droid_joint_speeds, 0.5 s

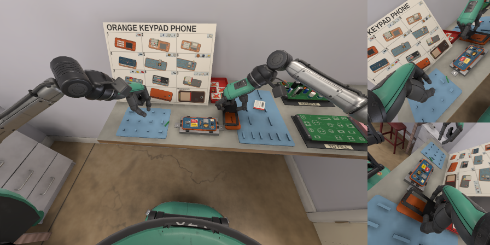R joints 69 47 -63 91 96 -75 -53, 507 -147 26, 0 -9 -100, 3 100 -9, 28, tips 17 18 107, 16 77 108, 6 45 65, -10 42 57, -22 41 52. L joints 29 63 -23 134 59 -72 38, 427 167 89, -5 -18 -98, -96 29 -1, 4, tips 15 -33 124, 16 -60 125, 6 -44 74, -10 -40 66, -21 -39 60. Torso joints 241. Base. Head 5 46. Camera 134 7 430, 59 6 -80, 8 -100 -1

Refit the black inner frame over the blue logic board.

[-0.02, 0.15, 0.01, 0.46, -0.36, 0.27, 1.01, 0.86, 0.000, 0.002, 0.000, 0.000, -0.002, -0.001, 0.000, 0.000, -0.005, 0.000, 0.002, -0.003, 0.000, 0.002, -0.001, 0.00, 0.00, 0.00, 0.00, 0.00, 0.00, 0.00, 0.96, 0.000, 0.000, 0.000, 0.000, 0.000, 0.000, 0.000, 0.000, 0.000, 0.000, 0.000, 0.000, 0.000, 0.000, 0.000, 0.000, 0.000, 0.000, 0.000, 0.00, 0.00]
